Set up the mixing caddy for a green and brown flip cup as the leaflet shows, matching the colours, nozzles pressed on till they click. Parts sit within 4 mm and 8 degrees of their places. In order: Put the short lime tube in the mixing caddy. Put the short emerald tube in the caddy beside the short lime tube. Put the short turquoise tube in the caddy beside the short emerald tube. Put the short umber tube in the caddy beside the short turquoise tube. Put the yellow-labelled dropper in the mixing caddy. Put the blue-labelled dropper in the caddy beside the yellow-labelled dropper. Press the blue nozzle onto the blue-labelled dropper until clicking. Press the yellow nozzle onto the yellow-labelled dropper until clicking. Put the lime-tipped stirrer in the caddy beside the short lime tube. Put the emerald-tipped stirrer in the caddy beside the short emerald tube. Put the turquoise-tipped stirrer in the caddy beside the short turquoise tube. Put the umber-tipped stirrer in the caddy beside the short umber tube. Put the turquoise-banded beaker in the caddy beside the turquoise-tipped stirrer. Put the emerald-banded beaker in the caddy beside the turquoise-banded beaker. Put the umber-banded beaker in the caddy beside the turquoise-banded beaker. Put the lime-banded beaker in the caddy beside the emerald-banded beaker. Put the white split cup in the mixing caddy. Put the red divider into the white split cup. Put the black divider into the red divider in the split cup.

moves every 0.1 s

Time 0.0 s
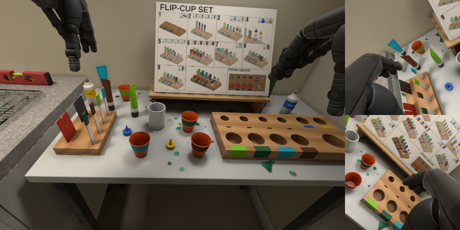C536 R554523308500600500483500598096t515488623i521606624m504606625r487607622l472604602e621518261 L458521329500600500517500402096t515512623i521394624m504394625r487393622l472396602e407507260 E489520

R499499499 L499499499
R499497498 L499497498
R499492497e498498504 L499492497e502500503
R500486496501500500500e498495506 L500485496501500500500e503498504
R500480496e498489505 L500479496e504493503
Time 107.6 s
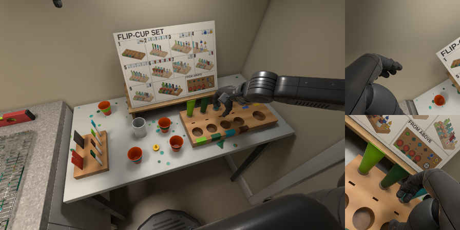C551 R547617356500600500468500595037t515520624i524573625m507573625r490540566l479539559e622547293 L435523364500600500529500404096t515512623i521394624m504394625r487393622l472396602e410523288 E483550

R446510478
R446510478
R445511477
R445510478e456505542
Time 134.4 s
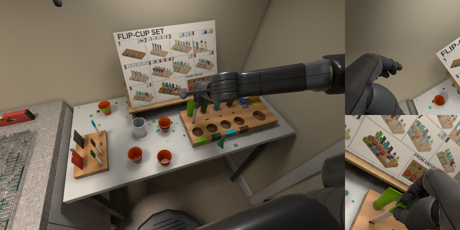C551 R525609357498599510483489598000t516540624i517554625m506545563r490543556l478542551e605541313 L435523364500600500529500404096t515512623i521394624m504394625r487393622l472396602e410523288 E483550

R500504498
hold
hold
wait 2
R500499498
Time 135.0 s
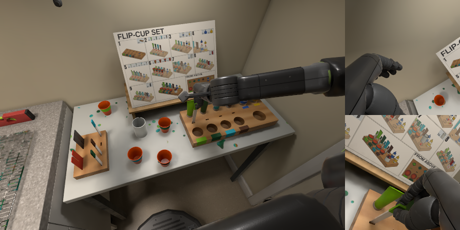C551 R525610357498599512483488598000t516540624i517554625m506545563r490543556l478542551e605542313 L435523364500600500529500404096t515512623i521394624m504394625r487393622l472396602e410523288 E483550

hold
R500501497
R500502498
R500504498
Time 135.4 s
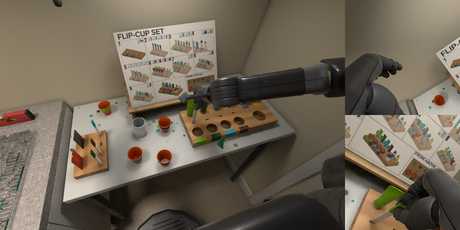C551 R525611357498599512483488598000t516540624i517554625m506545563r490543556l478542551e605543313 L435523364500600500529500404096t515512623i521394624m504394625r487393622l472396602e410523288 E483550

R499504499
hold
R499500499t501511496
hold
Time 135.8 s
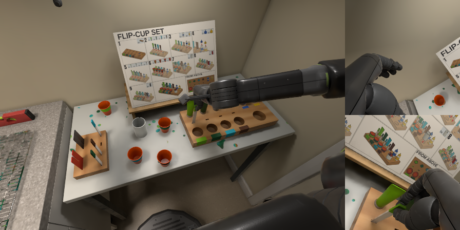C551 R525612356498599512484488598000t516540624i517554625m506545563r490543556l478542551e605543313 L435523364500600500529500404096t515512623i521394624m504394625r487393622l472396602e410523288 E483550

hold
R500505499500498500500
R500511499500497500500
R500515499500497500500
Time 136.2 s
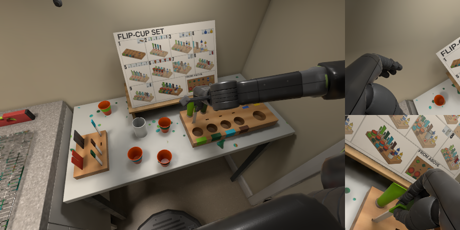C551 R525615357497599512482488598000t515540624i517554625m506545563r490543556l478542551e606544313 L435523364500600500529500404096t515512623i521394624m504394625r487393622l472396602e410523288 E483550

R499513498500497500500t501508497i501492497
R499508498t500503499i500497499
Rt500499500i500501500
Rt500499500i500501500
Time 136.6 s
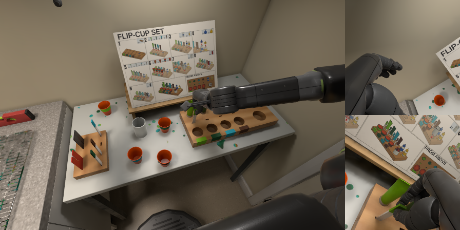C551 R525618356497599511479488597000t515539624i516555626m507545563r490543556l478542551e605546313 L435523364500600500529500404096t515512623i521394624m504394625r487393622l472396602e410523288 E483550

Rt500498500i500502500
Rt500498500i500502500
Rt500495500i499506500m500500502r500499501l500499501
Ri499505500r500500503l500498504
